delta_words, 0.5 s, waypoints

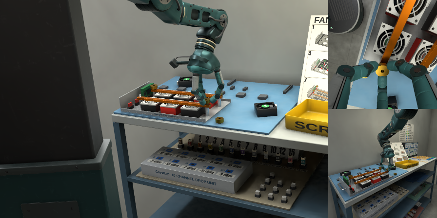R 80 493 1384, 0 100 3, 66 -2 75, 19, tips 0 -17 152, 16 9 152, -16 9 152. Base. Camera 1444, -4 35 94, 99 11 0

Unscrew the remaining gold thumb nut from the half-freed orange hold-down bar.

R right 1 up 1 away 1 tipnear 1 ccw 64 close 14t500514493i485492492m516491491 B500500500
